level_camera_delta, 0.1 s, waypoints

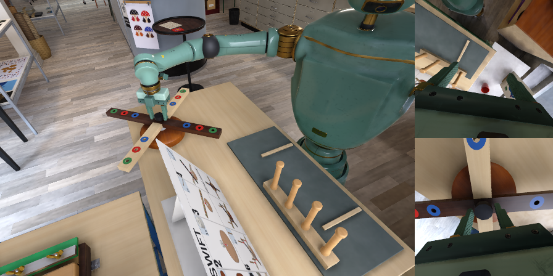R -225 527 699, 0 100 0, 98 0 -20, 47. L 457 347 242, 0 100 0, 69 0 -72, 110. Base. Camera 625, -4 69 73, 100 5 0

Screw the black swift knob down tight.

R500500500500498500499 L500500500 B500500500
